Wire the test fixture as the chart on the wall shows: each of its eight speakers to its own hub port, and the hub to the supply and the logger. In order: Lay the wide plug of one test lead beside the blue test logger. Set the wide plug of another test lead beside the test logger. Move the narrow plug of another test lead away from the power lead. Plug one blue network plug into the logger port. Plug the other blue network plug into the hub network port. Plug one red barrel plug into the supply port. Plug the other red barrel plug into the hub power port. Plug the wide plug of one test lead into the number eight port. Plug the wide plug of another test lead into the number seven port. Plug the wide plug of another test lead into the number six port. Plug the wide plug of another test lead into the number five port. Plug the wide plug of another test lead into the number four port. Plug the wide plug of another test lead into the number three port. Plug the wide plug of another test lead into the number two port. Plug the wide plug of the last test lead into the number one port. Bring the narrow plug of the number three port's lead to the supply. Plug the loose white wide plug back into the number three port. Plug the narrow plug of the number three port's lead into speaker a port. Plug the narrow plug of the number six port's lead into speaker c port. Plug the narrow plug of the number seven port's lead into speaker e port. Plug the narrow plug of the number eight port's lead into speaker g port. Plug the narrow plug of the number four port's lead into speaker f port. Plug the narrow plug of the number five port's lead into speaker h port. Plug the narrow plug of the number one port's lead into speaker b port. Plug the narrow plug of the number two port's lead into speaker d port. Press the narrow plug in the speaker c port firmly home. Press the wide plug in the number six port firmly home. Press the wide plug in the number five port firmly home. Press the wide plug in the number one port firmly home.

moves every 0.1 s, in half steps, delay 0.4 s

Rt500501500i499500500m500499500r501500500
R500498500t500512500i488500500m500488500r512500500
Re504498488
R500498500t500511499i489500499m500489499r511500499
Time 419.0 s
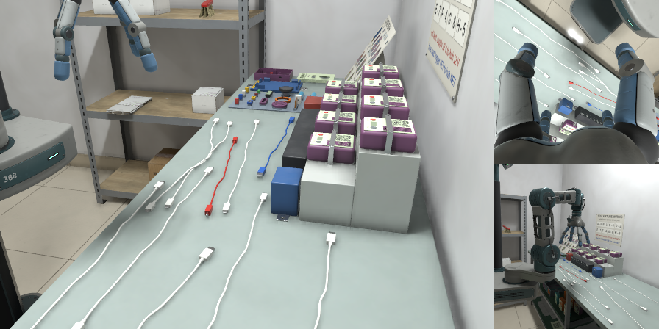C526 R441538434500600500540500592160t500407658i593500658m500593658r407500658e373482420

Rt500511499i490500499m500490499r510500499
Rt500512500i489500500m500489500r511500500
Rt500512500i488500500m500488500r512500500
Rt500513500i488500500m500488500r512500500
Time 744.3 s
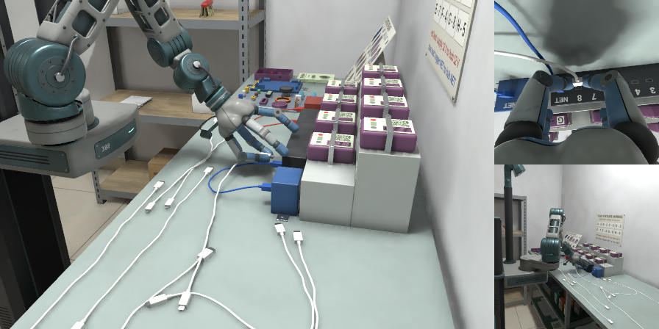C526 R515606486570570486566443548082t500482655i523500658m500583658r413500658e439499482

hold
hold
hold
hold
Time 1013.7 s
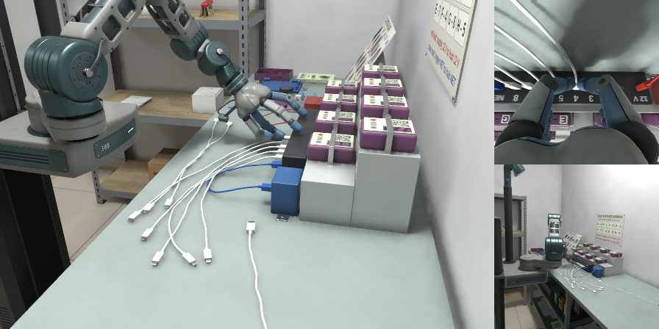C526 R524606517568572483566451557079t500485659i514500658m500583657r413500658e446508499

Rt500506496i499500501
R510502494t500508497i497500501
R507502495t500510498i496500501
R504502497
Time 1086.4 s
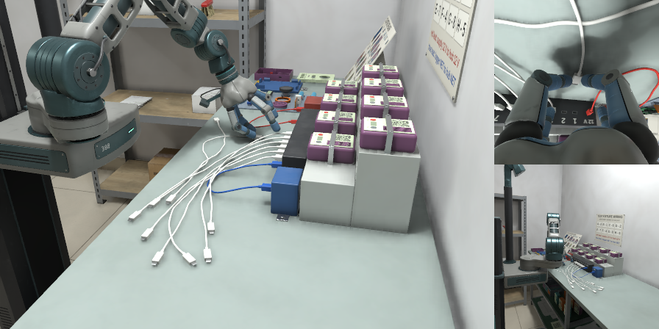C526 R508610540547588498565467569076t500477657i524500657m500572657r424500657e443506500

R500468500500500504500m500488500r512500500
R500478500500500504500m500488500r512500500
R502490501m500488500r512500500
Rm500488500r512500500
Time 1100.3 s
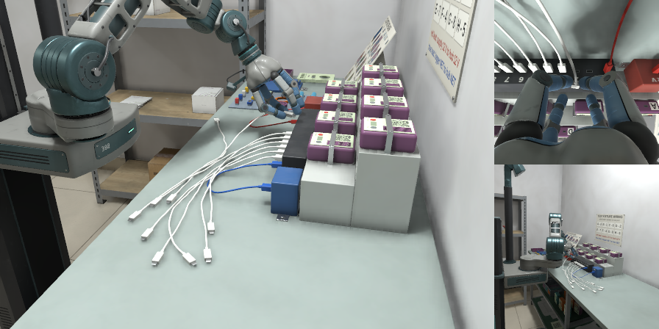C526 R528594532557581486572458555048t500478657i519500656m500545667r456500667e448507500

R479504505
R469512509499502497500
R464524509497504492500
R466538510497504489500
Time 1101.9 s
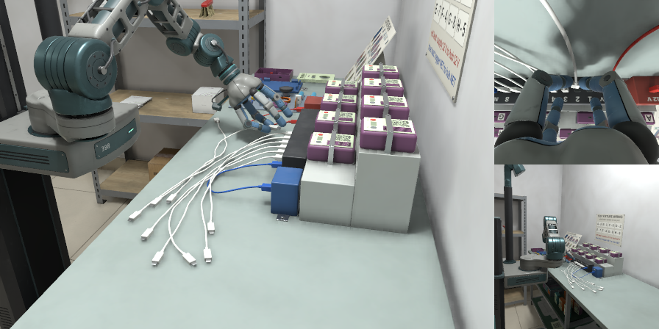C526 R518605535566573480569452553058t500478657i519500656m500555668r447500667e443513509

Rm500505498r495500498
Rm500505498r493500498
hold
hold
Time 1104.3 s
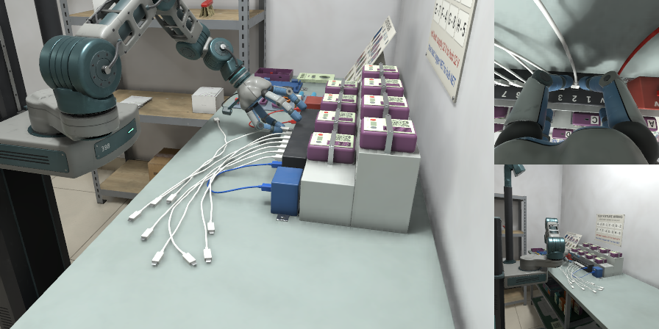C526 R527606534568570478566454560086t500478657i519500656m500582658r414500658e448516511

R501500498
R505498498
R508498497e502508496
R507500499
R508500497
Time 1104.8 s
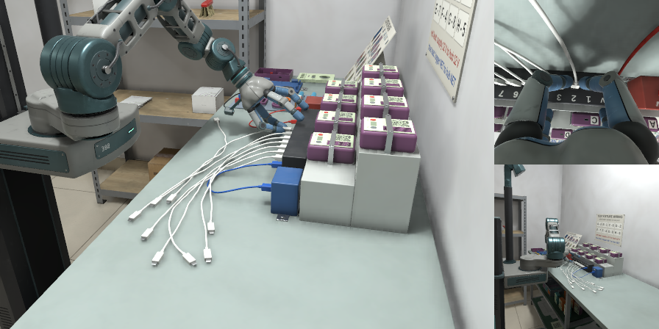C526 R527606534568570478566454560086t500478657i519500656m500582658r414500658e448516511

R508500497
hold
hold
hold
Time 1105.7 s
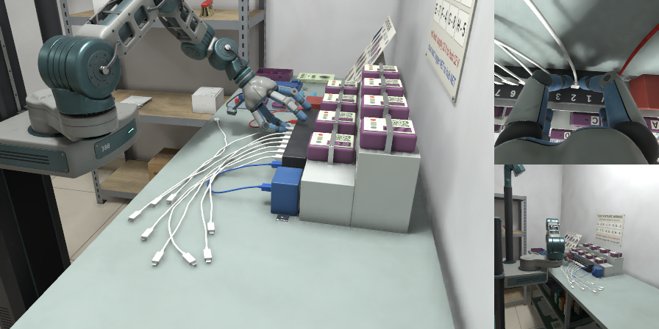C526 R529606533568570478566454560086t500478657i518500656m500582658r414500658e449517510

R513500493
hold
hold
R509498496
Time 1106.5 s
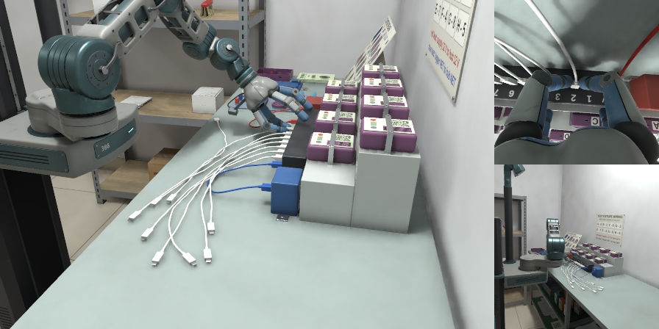C526 R530606533568570479566455560086t500478657i518500656m500582658r413500657e450517510

R500500500
hold
hold
Rt500495500i503500500
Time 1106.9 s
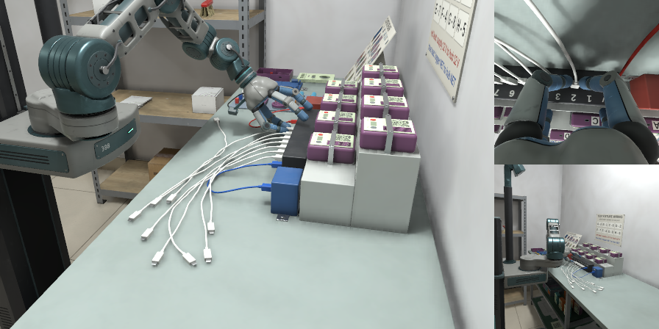C526 R530606533568570478566455560086t500477657i519500656m500582658r413500657e449517510

Rt500496499
Rt500496499
Rt500497500i503500500
Rt500499501
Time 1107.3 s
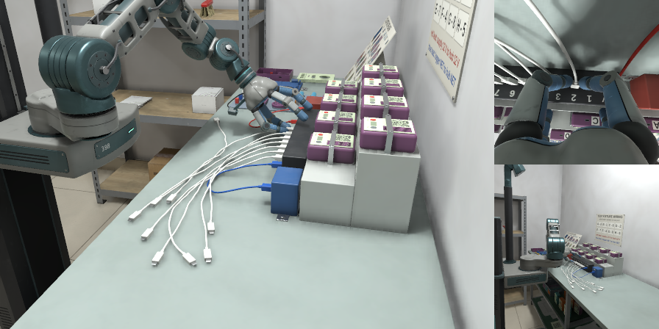C526 R530606533568570478566454560087t500476657i519500656m500582658r413500657e449517510

Rt500501501i503500500
Ri503500500
Ri504500501
Ri505500501
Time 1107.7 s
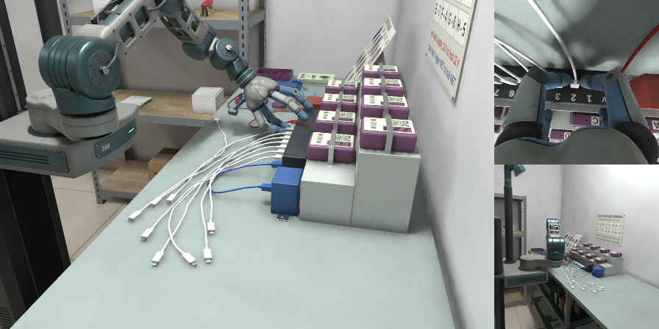C526 R530606533568570478566454560091t500472657i524500656m500582658r413500657e449517510

Ri505500501
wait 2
R498500499
R496500500
R491500500503500499500
R487500500504500500500
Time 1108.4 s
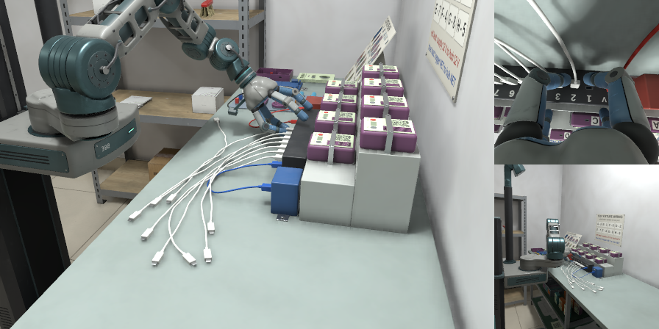C526 R530606533568570478566454560090t500473658i530500657m500582658r413500657e449517510

R485500499506500501500
R485500499509500500500
R489500499507500499500
R492500498504500500500
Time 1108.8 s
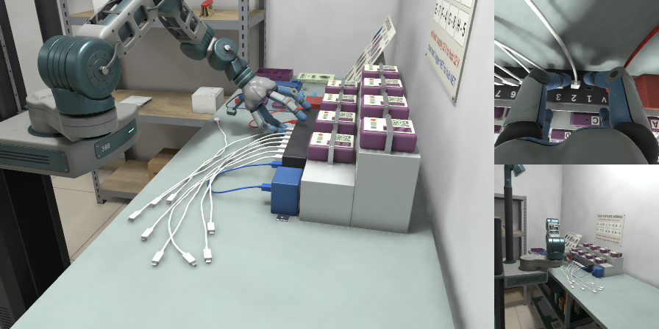C526 R528606533568570479566453559090t500473658i531500657m500582658r413500657e448517510

hold
hold
hold
hold
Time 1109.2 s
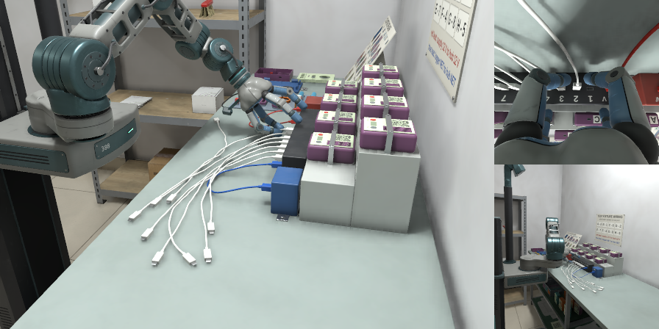C526 R526606533569571483566450557090t500473658i531500657m500582658r413500657e446515508

R501502503
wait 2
R500500500
hold
Rt500511500i493500501
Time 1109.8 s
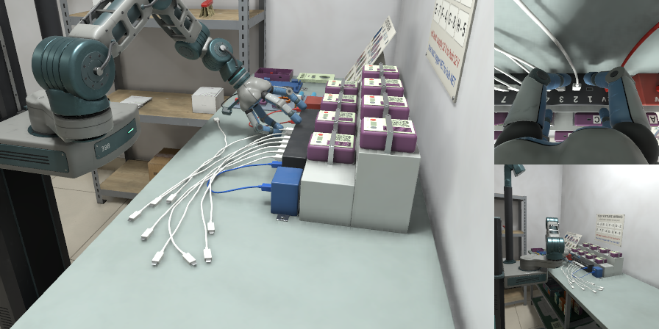C526 R526607533568571483566450557090t500473658i531500657m500582658r413500657e446515508

Rt500513500
Ri493500501
Ri493500501
Ri493500500
Ri491500499
hold
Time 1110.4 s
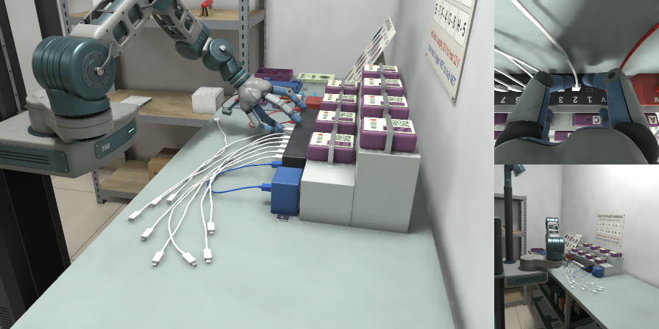C526 R526607533568571483566450557081t500482658i526500658m500582658r413500657e446515508

hold
Ri496500499
Ri494500498
Ri493500498
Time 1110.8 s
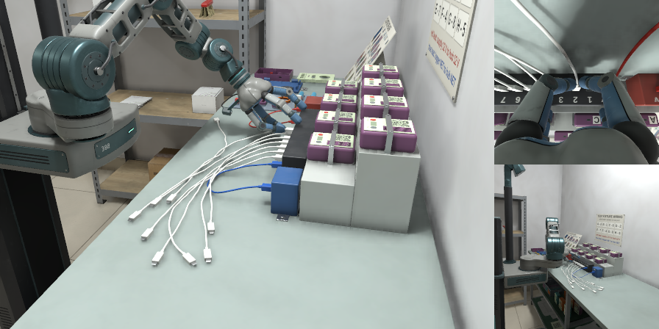C526 R526607533568571483566450557077t500486658i517500658m500582658r413500657e446515508

Ri492500497
Rt500501499i492500496
hold
R503500499t500502499i492500495
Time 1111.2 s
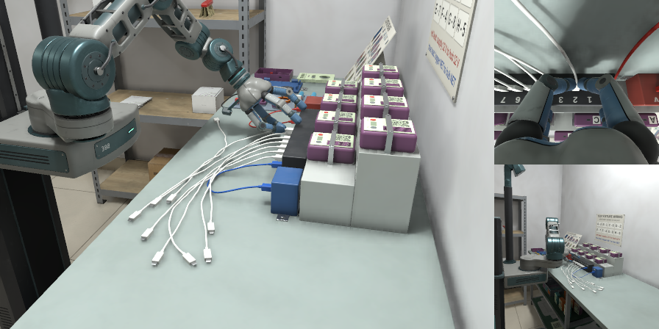C526 R526607533568571483566450557077t500486658i515500658m500582658r413500657e446515508

Ri494500495
R506498496
R508498493
R513498493
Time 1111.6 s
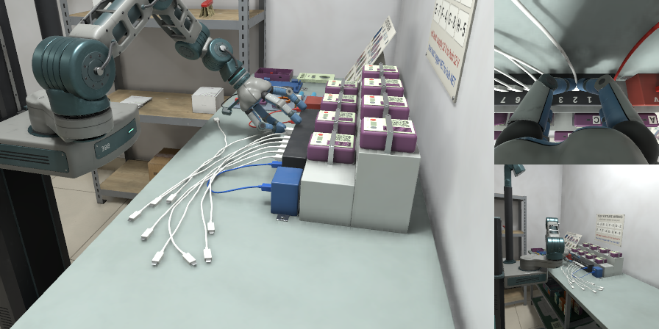C526 R526607533568571483566450557077t500486657i513500658m500582658r413500657e446515508

R515498492
R517498493t500501500i502500503
R520498492t500503500i501500503
R521500490t500504499i499500502
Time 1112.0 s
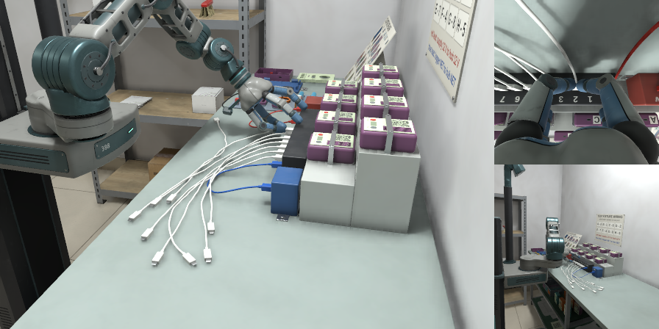C526 R526606533568571483566451557078t500485658i512500655m500582658r413500657e447515507

Rt500506498i501500502
Rt500508497i503500503
R515502492t500509496i505500503
hold
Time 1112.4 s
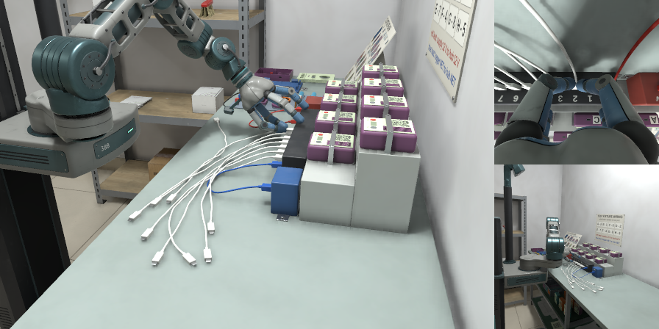C526 R528606533568572483566451557079t500485659i512500657m500582658r413500657e448515507

hold
R513502493
R510502494
R506504496
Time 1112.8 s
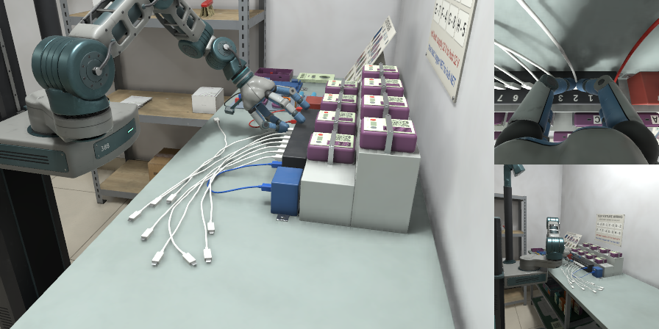C526 R528606533568572484566451557078t500486658i512500658m500582658r413500657e448515507

R501504498
R498504499
R497502501
Rt500493502i499500498
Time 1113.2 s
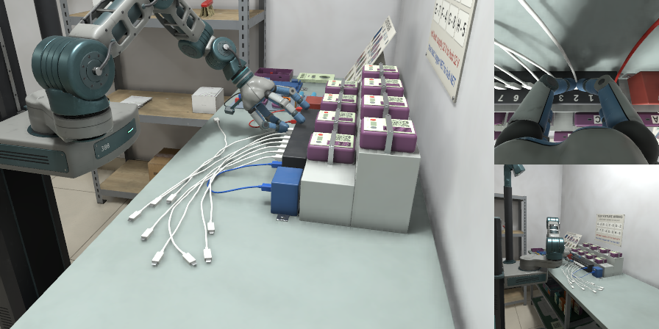C526 R527606532568571483566450557077t500487658i513500658m500582658r413500657e447515507

Rt500488504i499500498
Rt500485505
Rt500490503i498500498
Rt500492499i507500500
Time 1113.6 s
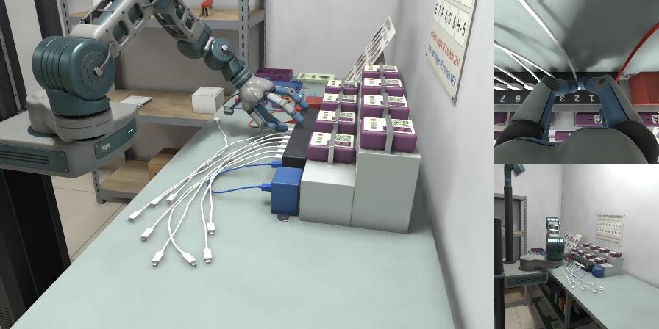C526 R527606532568571483566450556073t500490656i516500659m500582658r413500657e447515507

Rt500498497i507500500
Rt500500498i508500501
Rt500502499i505500500
hold
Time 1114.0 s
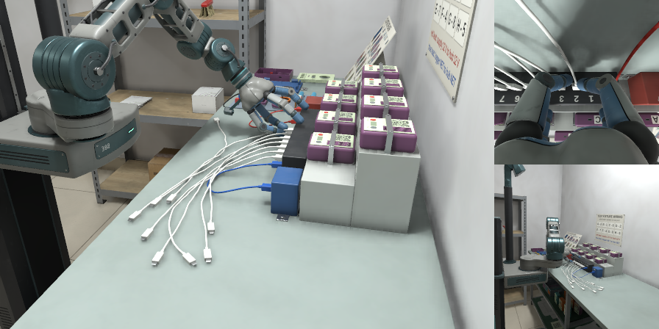C526 R527606533568571483566450557087t500476660i514500657m500582658r413500657e447515507

Ri502500500
hold
hold
hold
hold
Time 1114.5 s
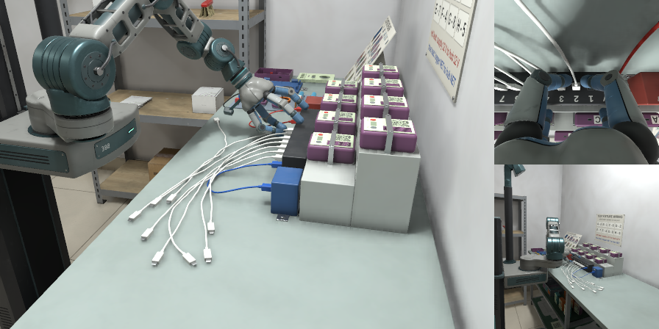C526 R527606533568571483566450557088t500476658i524500657m500582658r413500657e447515507

R497496501
R496488500
R496478500501500507500
R500470500503500515500
R505468498508500529500
R511466497510502541500
R515466497512500547500
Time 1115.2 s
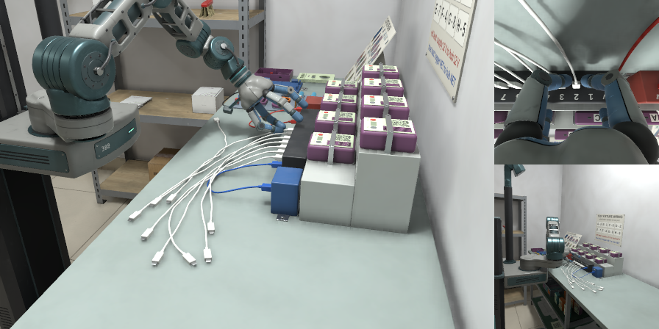C526 R526604533567572483567451556088t500476658i524500657m500582658r413500657e446513506

R517470497512500547500
R513476496509500536500
R510484498506500523500
R504492500503500513500
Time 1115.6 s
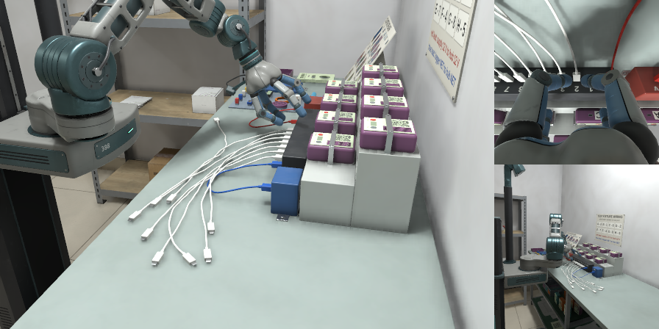C526 R527598532550586487576464553088t500476658i524500657m500582658r413500657e450508500

R502496501502500505500
hold
R501500498
R498500499500498500500m500494500r506500500e495506497
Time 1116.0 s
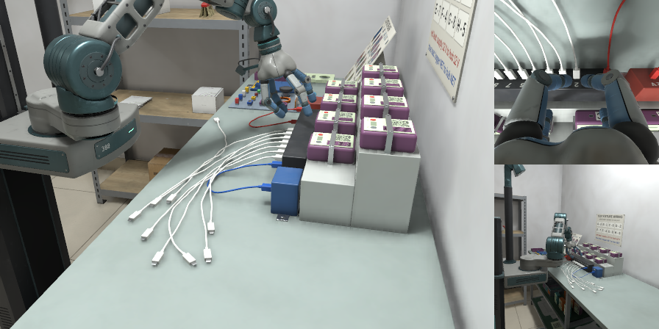C526 R529594532529595492583479552088t500476658i524500657m500583658r413500657e458506496

R489500508500494500500m500488500r513500500
R477498519501488498500m500488500r512500500
R461498532499478497500m500489500r512500500
R453498539499470497500m500488500r512500500
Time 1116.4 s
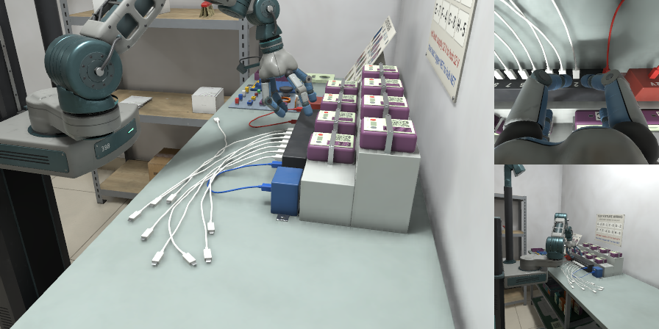C526 R529594532528596493583480552086t500476658i524500657m500581658r414500657e458506495

R454498537501464498500m500488500r512500500
R459498531501462498500m500488500r512500500
R466498527501462498500m500488500r512500500
R468500527501462498500m500488500r512500500
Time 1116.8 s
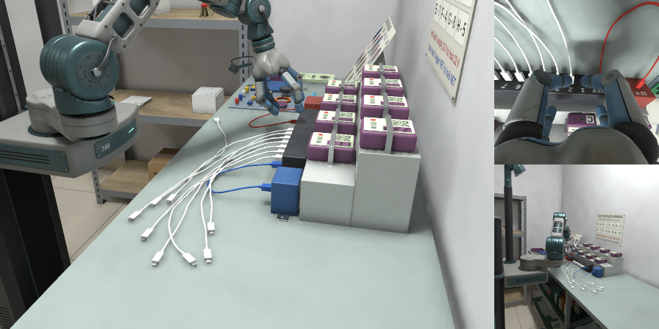C526 R522593538530595497574479564072t500476658i524500657m500567658r430500658e454504496

R470500523501462498500m500488500r512500500
R470500523501462498500m500488500r512500500
R469500525501462498500m500487500r512500500
R469500525501462498500m500487500r512500500
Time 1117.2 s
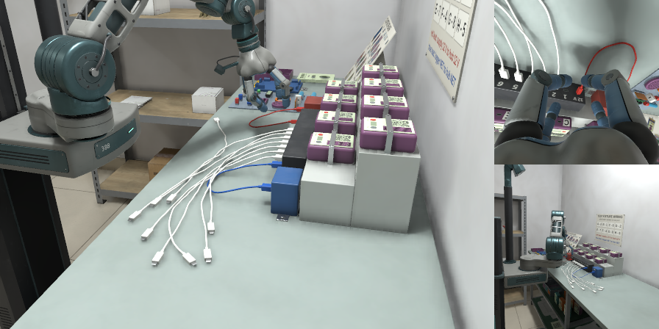C526 R514593545531595506552477582057t500476658i524500657m500552658r444500658e449501494

R470500523501462498500m500487500r512500500
R470500523501462498500m500487500r512500500
R471500526501462498500m500494500r513500500e490502493
R469500525503462499500i499500500r501500500
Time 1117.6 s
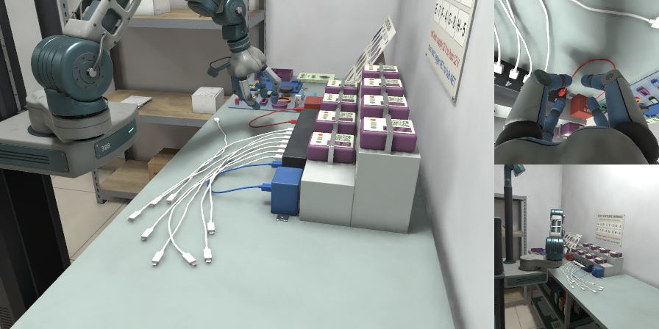C526 R508593550530594514530477592044t500476658i524500657m500539658r457500658e447500492

R470500523503462499500t500504498i495500498m500495497r503500498
R472500524503462499500t500500499i501500500m500498500r504500500
R472500524503462499500t500499500
R470498523503462499500m500500501
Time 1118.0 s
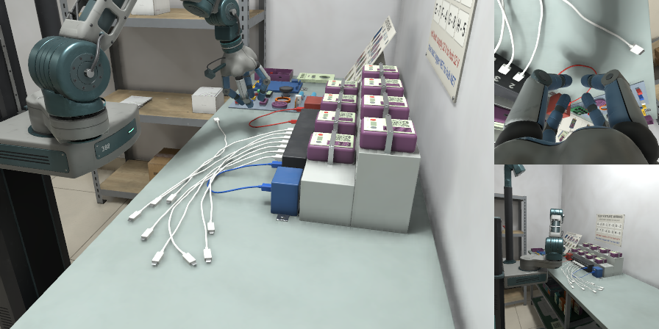C526 R501593556526594524499475597032t500476658i524500657m500527658r471500658e444499490

R469498525503462499500t500499501r502500500
R471500526503462499500
R472500524503462499500
R472500524503462499500
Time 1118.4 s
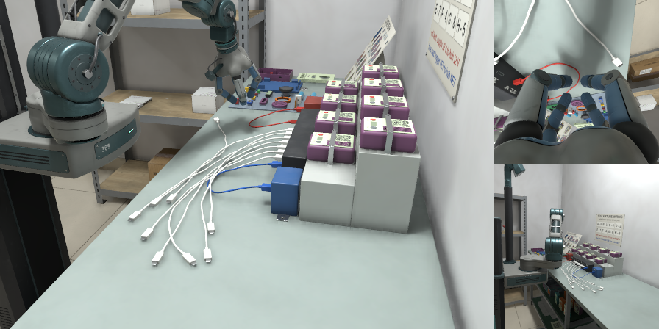C526 R495593561519593532472474592029t500476657i524500657m500525658r475500658e444499490

R471502526504462500500
R470504527504462502500
R470512527502462501500
R468522528502462501500
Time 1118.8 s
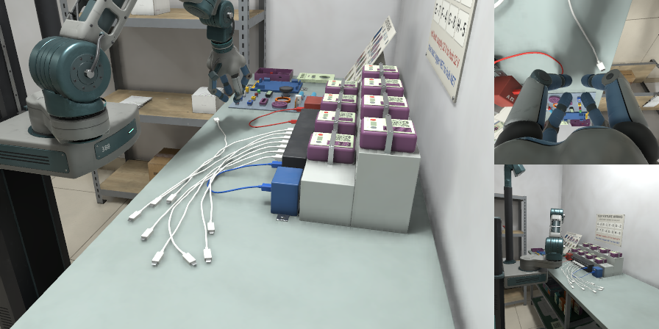C526 R489593566511592537450473582030t500476658i524500657m500524658r476500658e445499490

R465528529504464500500
R468530528504466500500e513528522
R473524522502474501500
R481518515500484500500
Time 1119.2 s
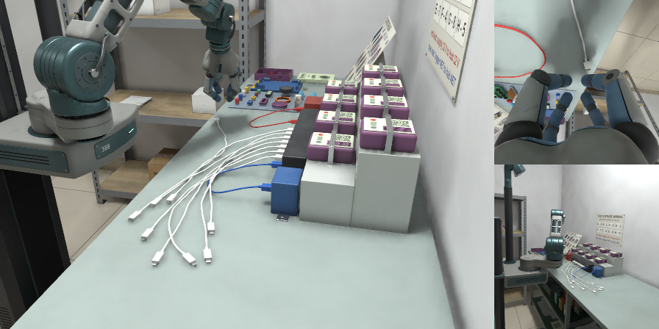C526 R481596573498592540426472561030t500476658i524500657m500524658r476500658e449501494

R492508507500492500500
hold
hold
R500500500
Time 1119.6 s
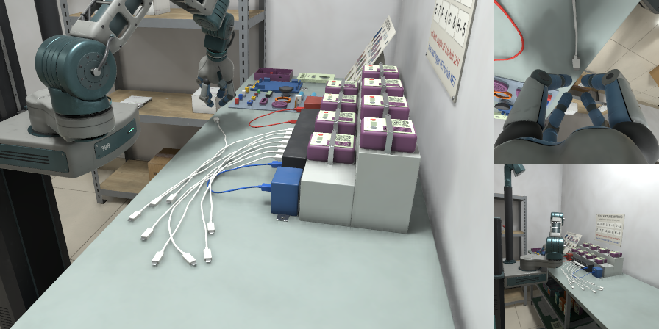C526 R475601578490591540416471546030t500476658i524500657m500524658r476500658e451506498

R500502500
R501506498501500498500
R504514497503502495500
R504524497505502491500
R505532496503502490500
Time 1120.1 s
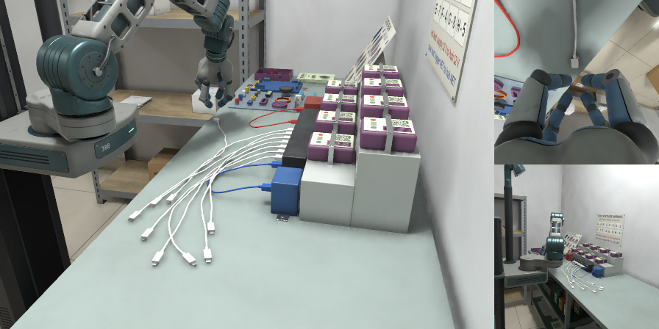C526 R475601578490591540415471545030t500476658i524500657m500524658r476500658e451506499

R505536496502500492500
R504534497503500495500
R500526500
R500518500
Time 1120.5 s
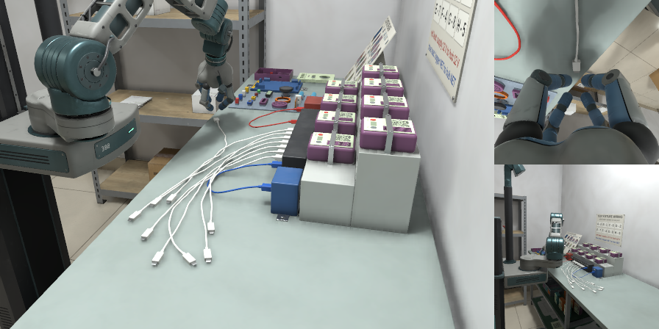C526 R476605578494590542415473545030t500476658i524500657m500524658r476500658e450507499

R500510500
hold
R501502498
hold
